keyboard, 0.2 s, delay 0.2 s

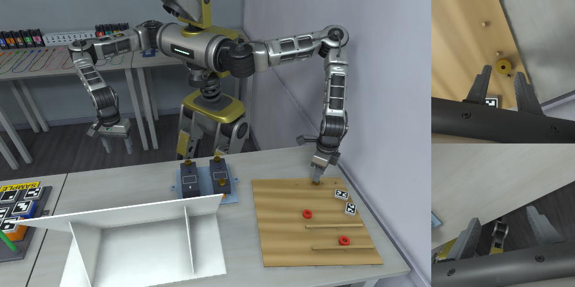R -358 640 761, 0 100 0, -99 0 12, 68. L 345 718 694, 0 100 0, 58 0 81, 35. Base. Camera 772, -2 63 77, 100 2 0

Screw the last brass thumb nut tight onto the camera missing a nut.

L> f11
